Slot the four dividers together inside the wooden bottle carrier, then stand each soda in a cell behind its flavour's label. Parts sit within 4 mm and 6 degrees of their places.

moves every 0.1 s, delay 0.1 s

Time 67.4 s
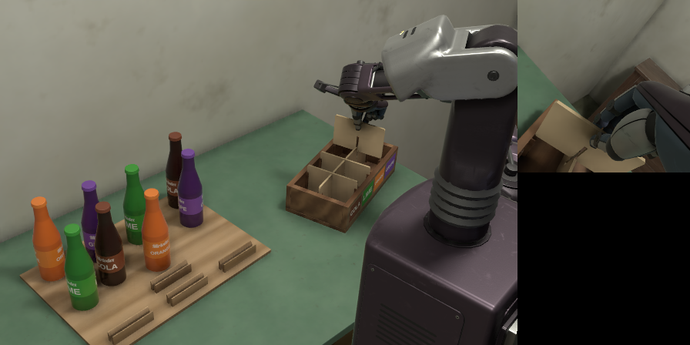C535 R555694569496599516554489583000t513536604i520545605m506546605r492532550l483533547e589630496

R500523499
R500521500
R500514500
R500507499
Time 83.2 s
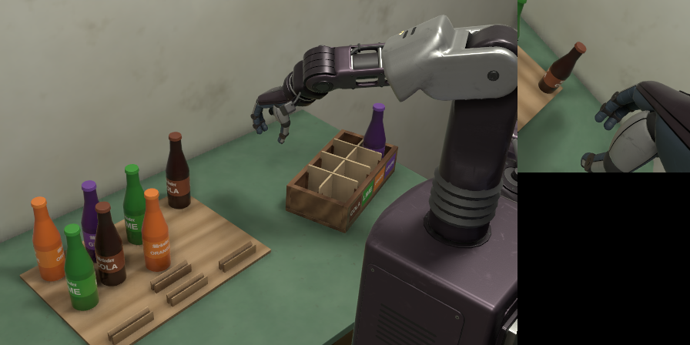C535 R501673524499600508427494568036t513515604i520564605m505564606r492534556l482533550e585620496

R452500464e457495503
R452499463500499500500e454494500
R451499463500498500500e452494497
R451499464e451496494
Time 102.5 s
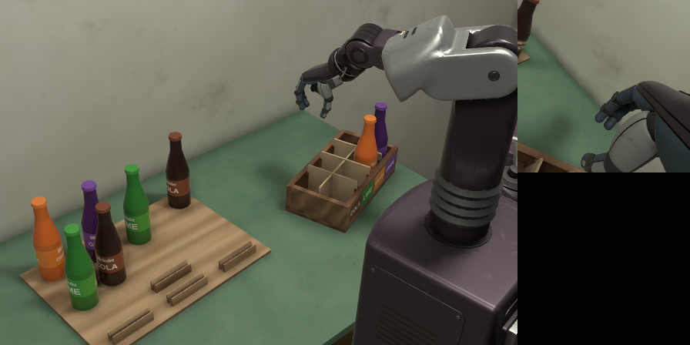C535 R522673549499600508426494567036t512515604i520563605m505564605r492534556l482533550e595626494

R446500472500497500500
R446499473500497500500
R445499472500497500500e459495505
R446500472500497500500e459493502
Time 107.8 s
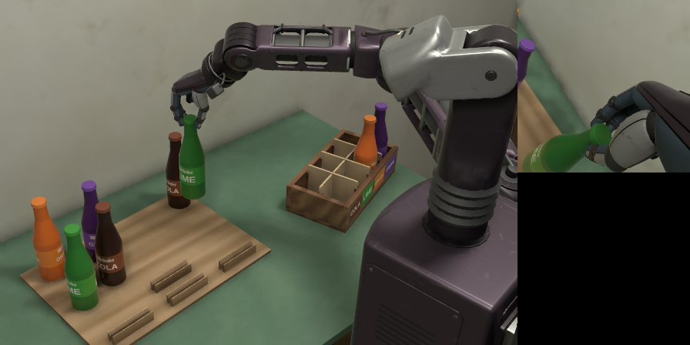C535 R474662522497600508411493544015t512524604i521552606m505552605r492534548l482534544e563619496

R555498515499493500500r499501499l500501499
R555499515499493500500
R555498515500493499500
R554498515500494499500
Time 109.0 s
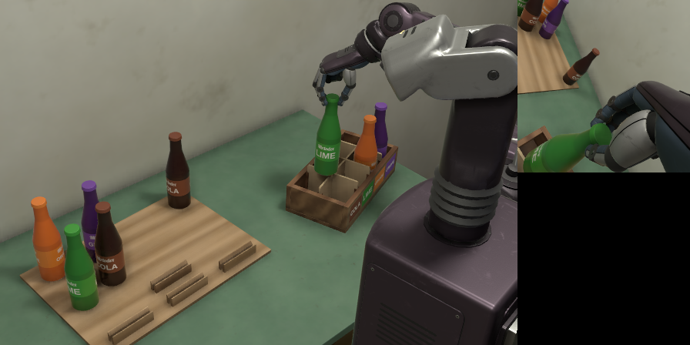C535 R540662543494600506402493519015t513524604i521552606m505552605r491535547l482535543e609628489

R530498508501497499500
R519498504501498499500
R510497501
hold
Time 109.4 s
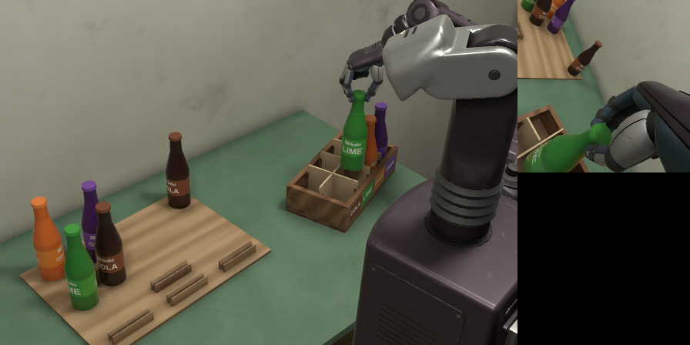C535 R550662546494600506401494516015t513524604i521552606m505552605r491535547l482535543e612628487

hold
R499498499
hold
R500499498
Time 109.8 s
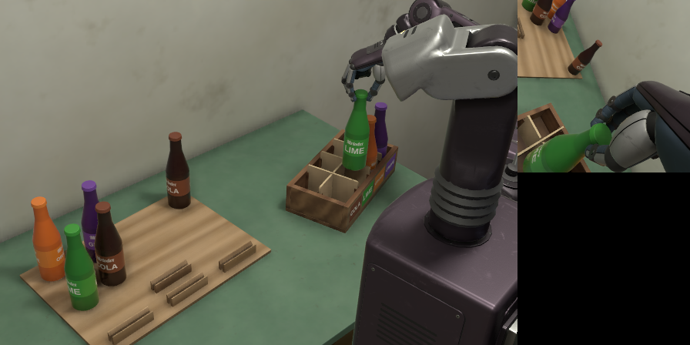C535 R550662546495600506401494516015t513524604i521552606m505552605r491535547l482535543e612628487

R500506498
R500515498
R500525498
R501531498
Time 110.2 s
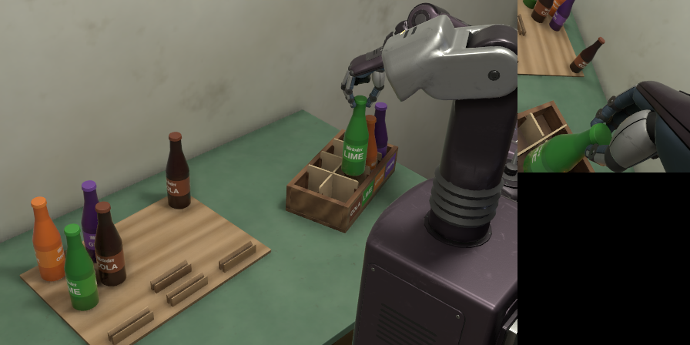C535 R550668546495600506401494516015t513524604i521552606m505552605r491535547l482535543e613630487

R501534498
R501532498
R500525498
R500516498
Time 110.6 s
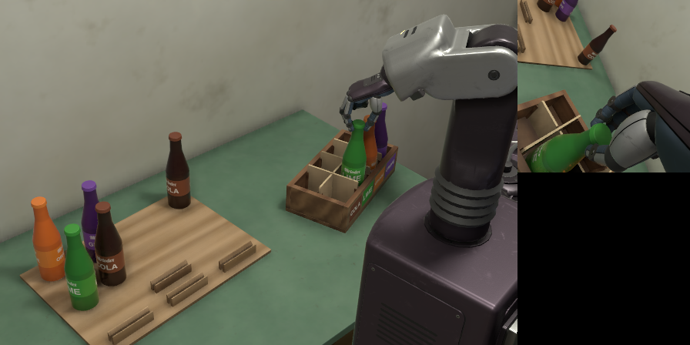C535 R551681546495600506401494516015t513524604i521552606m505552605r491535547l482535543e613632487

R500506498
hold
hold
hold
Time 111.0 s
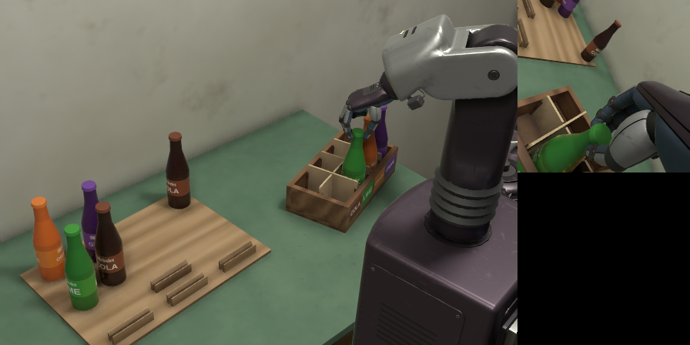C535 R551684546495600506401494516015t513524604i521552606m505552605r491535547l482535543e613632487

R499499499t501512497i498493498m500495498
Rt500499500i500499500m500499500
Rt500498500i500502500m500502500
R500499498t500496500i500504500m500504500
Rt500491499i500511499m500511499r500500501l500500501
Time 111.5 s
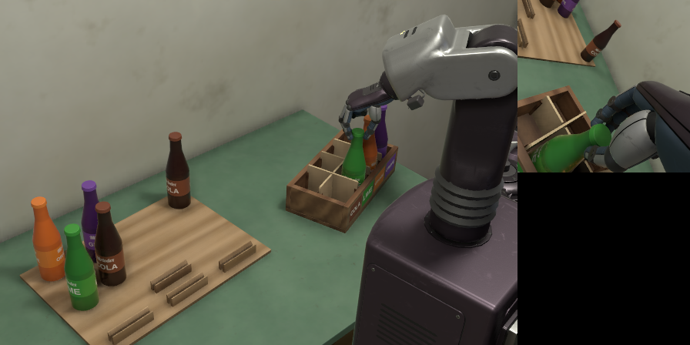C535 R550684546495600506401494516019t512522605i521554606m505553606r491535547l482535543e613632487

Ri499510499m500512499r501498503l501498502
Rt500496500i499507500m500508500r500499505l500499503
Ri499502500m500502500l501498504
R500493499r500500502l500499505
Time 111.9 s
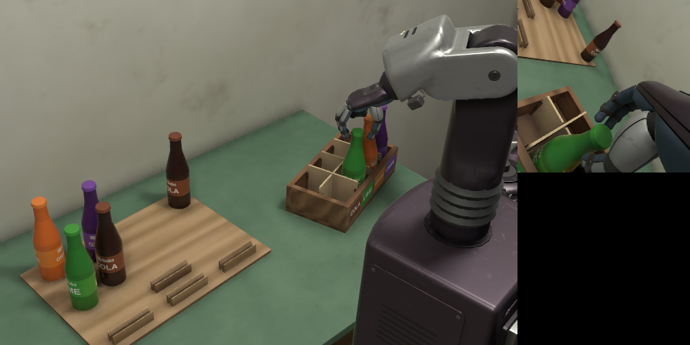C535 R551684546495600506401494516037t512514604i520564605m505565605r492534551l482534545e613632487

R500483499i500499500r500500502
R490475495500501500500
R475474489500502500500r500500502
R460480483500503501500r500500502
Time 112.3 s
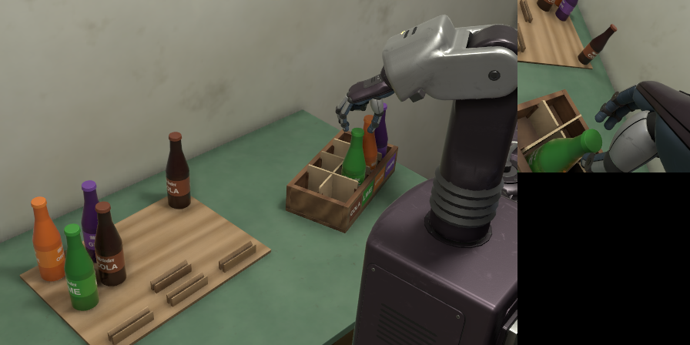C535 R548677545495600506402494517036t512515605i520563605m505564605r492534553l482533549e612631487

R450490480500503501500
R446497479500503501500
R445499478500503501500r500500501
R445500477500504501500
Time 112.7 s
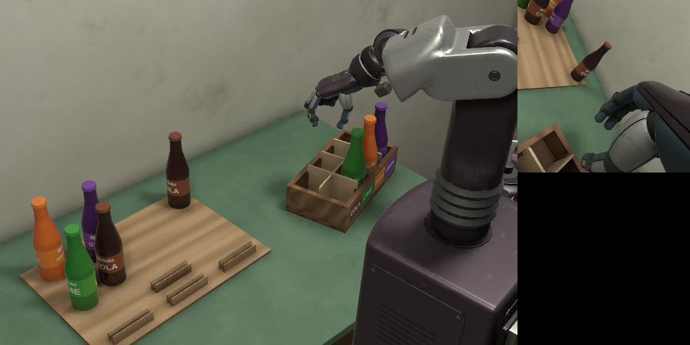C535 R528673537494600507403493521036t512515605i520563605m505564605r492534555l482533550e605631491

R446499477500504501500
R446499477500504501500
R445499478500505501500
R445500478501505501500
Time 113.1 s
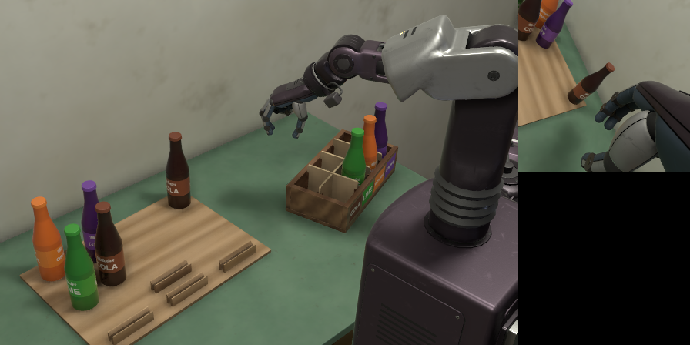C535 R506673528493600507404492527036t512515605i520563605m505564605r492534556l482533550e591630496

R445500478501504501500
R447500477500504501500
R447499477500505501500
R446499477500505501500
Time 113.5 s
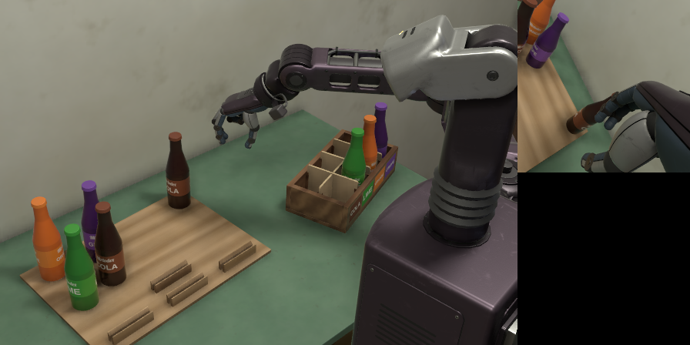C535 R484673520493599508406491533036t512515605i520563605m505564605r492534556l482533550e572630498

R446499478501504501500
R446499478501504501500
R446499477501504501500
R446499477501504501500
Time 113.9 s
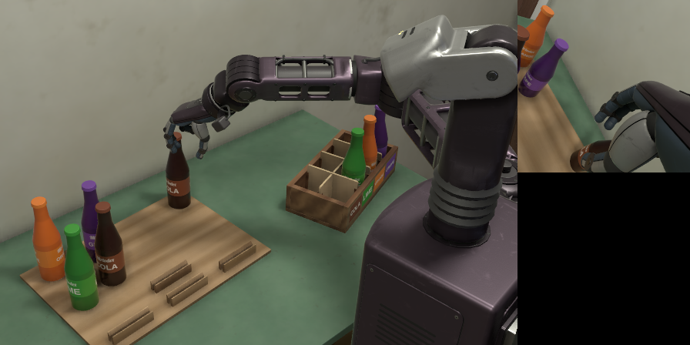C535 R462673511493599508408490538036t512515605i520563605m505564605r492534556l482533550e551631494

R446499477501504502500
R447499478500504501500
R447500478500503501500
R453499480501503501500
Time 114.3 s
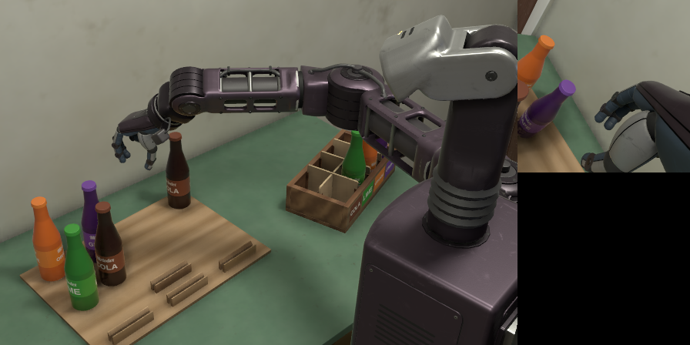C535 R437673501492599508411489544036t512515605i520563605m505564605r492534556l482533550e529632483

R463499484
R477499490501501501500
Re488483488
R498499499
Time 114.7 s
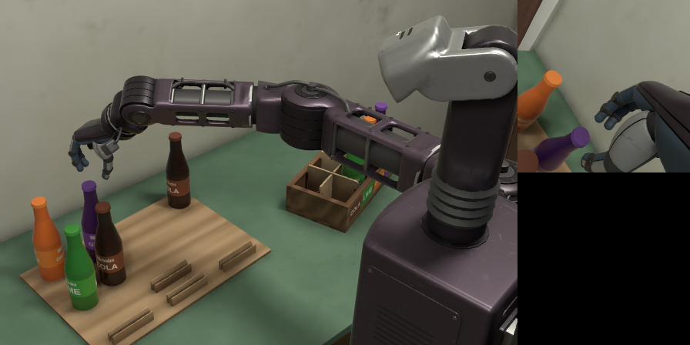C535 R426673497492599509412489545036t512515605i520563605m505564605r492534556l482533550e518630474

hold
hold
hold
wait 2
R502500499
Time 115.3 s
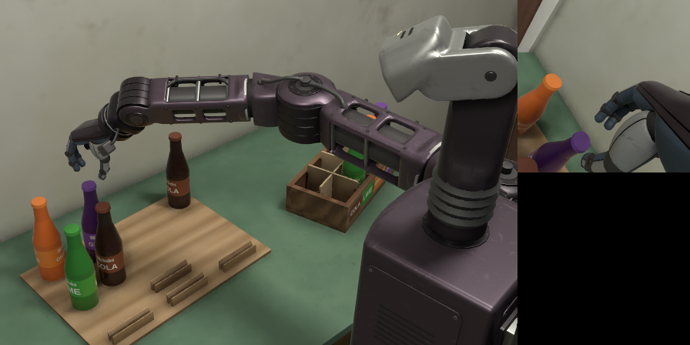C535 R426673497491599510412488545036t512515605i520563605m505564605r492534556l482533550e518628473

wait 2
R500499498
hold
R499501498
R496510501500500499500
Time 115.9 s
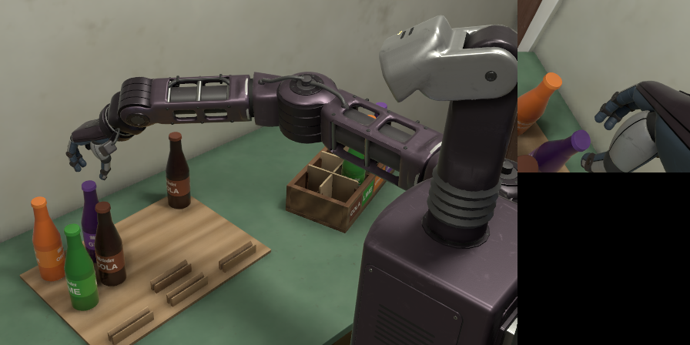C535 R426673497491599510412488545036t512515605i520563605m505564605r492534556l482533550e518628474

R492520503
R493526502
R497525500
R501515499
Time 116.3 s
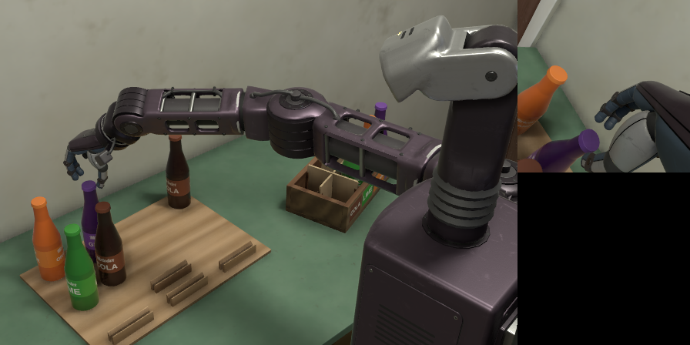C535 R424682498492599509411489545036t512515605i520563605m505564605r492534556l482533550e513635469

hold
hold
hold
Rt500505500i500495500m500496500
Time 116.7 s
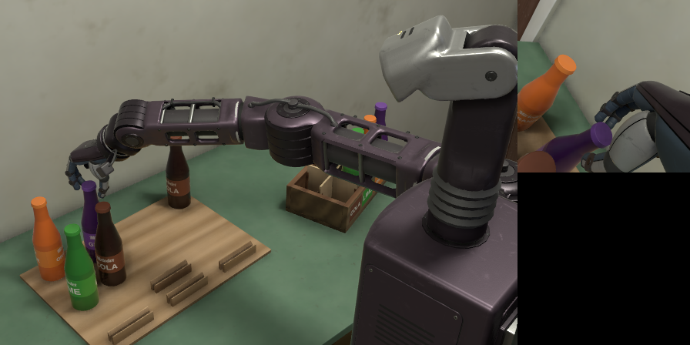C535 R424684498492599510412489545035t512515605i520563605m505564605r492534556l482533550e514635469

hold
Rt500505500i500495500m500496500
Rt500505500i500495500m500496500
Rt500505500i500495500m500496500
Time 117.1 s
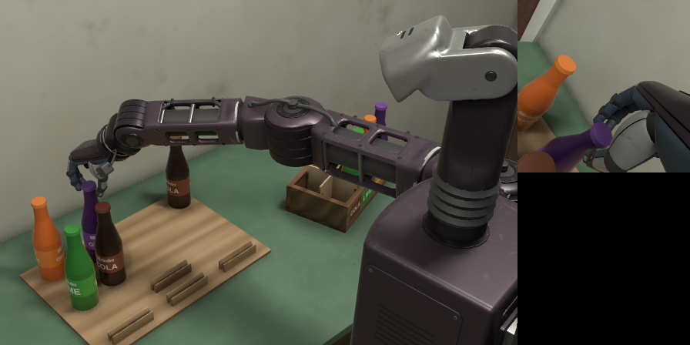C535 R424684498492599509412489545023t512521605i520557605m505558605r492534556l482533550e514635469

Rt500505500i500495500m500496500
Rt500504500i499500500m500496501
Rt500499500m500496501
Rt501505499i499496499m500499499
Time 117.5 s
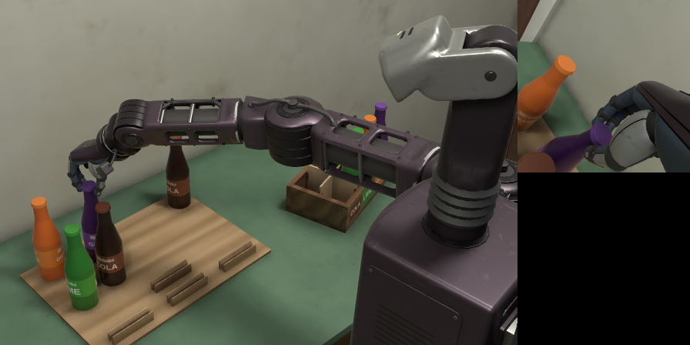C535 R424684498492599509412489545020t512524605i520556606m505556606r492534556l482533550e514635469

Rt501513496i499490497m500496497r500500498l501500499
Rt502522492i499487496m500492495l501500498
Rt502522492i498487496m500491496r500500497
R500496498500501500500i498487496l501500498
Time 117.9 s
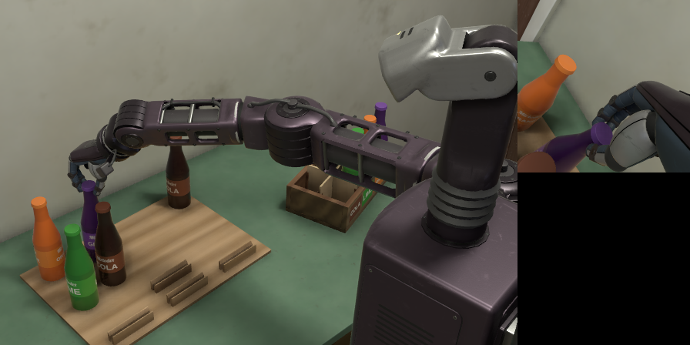C535 R424684498492599509412489545016t512526604i520554605m505555604r492534554l482533548e514635469

R501482499500502500500r500500498l501500498
R502465500500503500500r500500498
R507454502t503521492r500500498l500500498
R512453504e512472512
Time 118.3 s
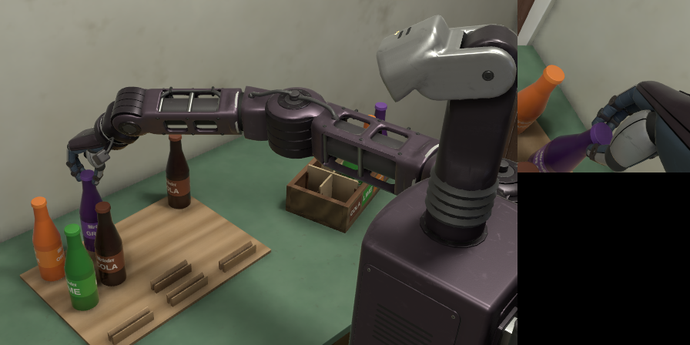C535 R425674499493599509413489548016t512526604i520554605m505554604r492533551l483533546e515630471

R520458510500503500500r500500498l500500498e518473517
R526465515500506500500e523475519
R533472519500508500500
R538476522500509500500r500501498l500501499
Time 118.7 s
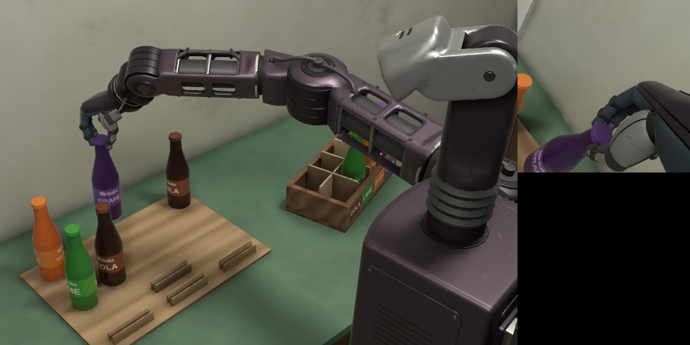C535 R435660505493599510416489554016t512526604i520554605m505554604r492533549l482533544e525619479

R543480524499509499500
R544485525499509499500
R545490526500510499500
R546495526500510500500e538493517
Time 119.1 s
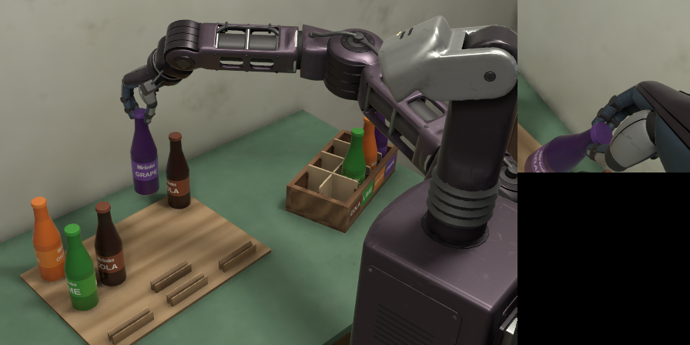C535 R452655516495599510425490565016t512526604i520554605m505554604r492534548l482534543e540615488

R547497527500510500500
R547497527500510499500
R547497527500510499500
R547497528499511499500
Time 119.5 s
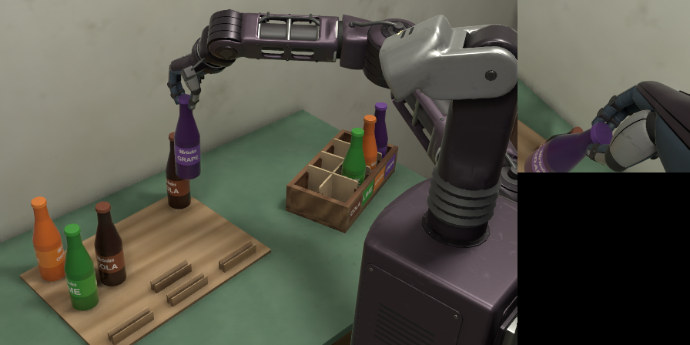C535 R471654528497599510434490575016t512526604i520554605m505554604r492534548l482534543e555614493

R548498528499511499500e535500506
R548497528500511500500e534500505
R547497527500510500500e533501503
R548497527500510499500e530503502
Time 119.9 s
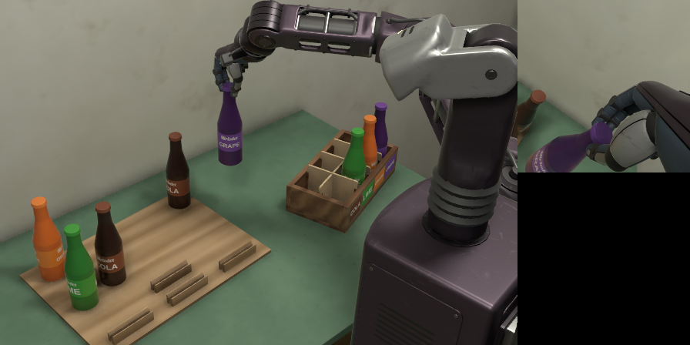C535 R491654541498600509447491584016t512526604i520554605m505554604r492534548l482534543e569615496

R547498527500511499500e527504501
R548497528500511499500e526504500
R547497528500510500500e525503499
R547497527500510500500
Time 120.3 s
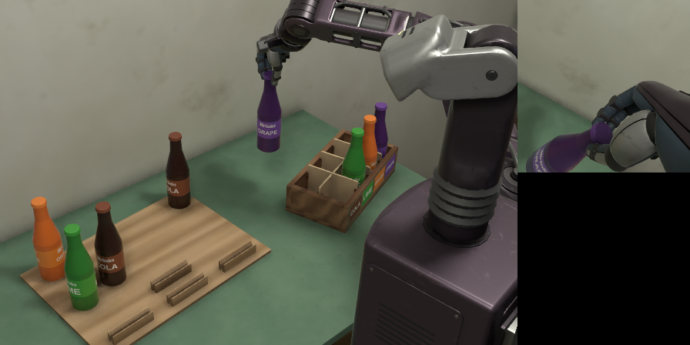C535 R511654553501600509460492591016t512526604i520554605m505554604r492534548l482534543e580617496

R547497527500510499500
R548497528500510499500
R548498528500510499500
R547500527500509500500
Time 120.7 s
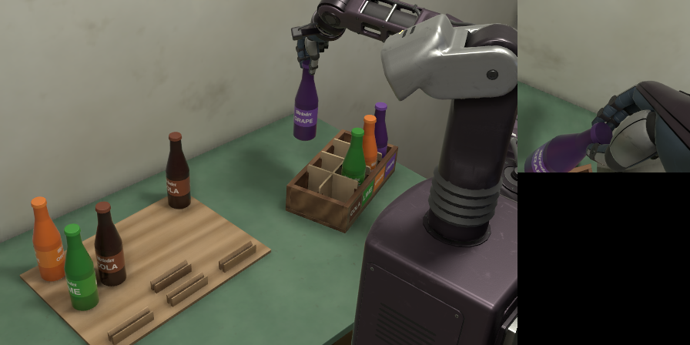C535 R530654565502600508473493596016t512526604i520554605m505554604r492534548l482534543e588619495

R545504526500509500500
R542507525500508500500e505503499
R536510520500507499500
R529511516501506499500
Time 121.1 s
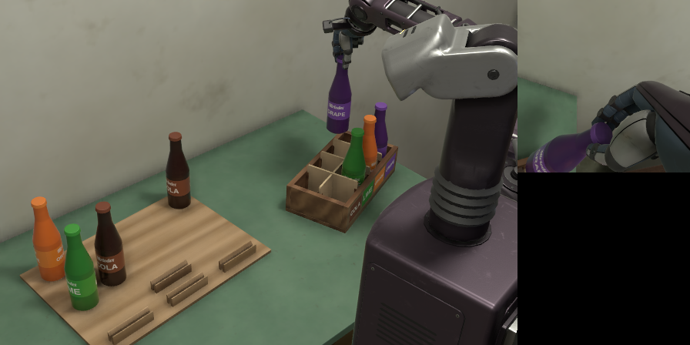C535 R547658576503600506484494599016t512526604i520554605m505554604r492534548l482534543e590621495

R520509510501504499500
R512504505
R505500501
hold
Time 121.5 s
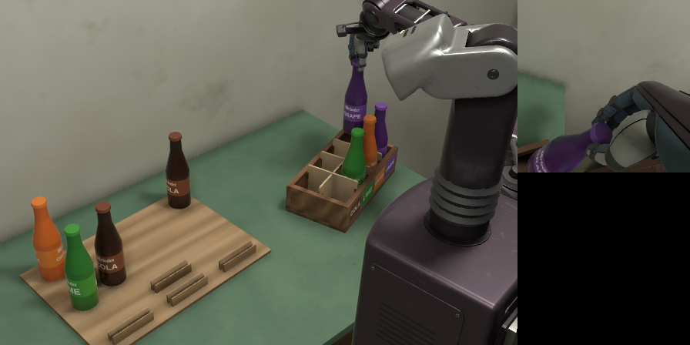C535 R553662580504600507487494599016t512526604i520554605m505554604r492534548l482534543e590622495

hold
hold
hold
R500496497
